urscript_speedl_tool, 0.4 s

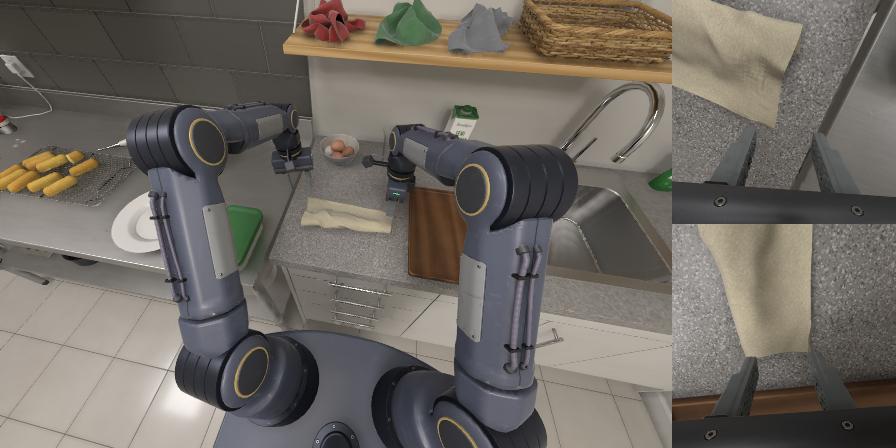R 165 559 478, 0 100 -2, 22 2 97, 47. L -114 551 556, 9 100 -1, -99 9 -8, 50. Base. Head 11 54. Camera 635, 0 81 59, 100 0 0

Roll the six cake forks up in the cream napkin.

speedl(in_tool([0.011, -0.030, -0.002, -0.03, 0.00, -0.02]), a=5) # right
rq_move(128) # right
speedl(in_tool([0.032, 0.019, -0.006, 0.07, 0.02, 0.66]), a=5) # left
rq_move(133) # left
set_base([0.000, 0.000, 0.000])
set_head([0.00, 0.00])
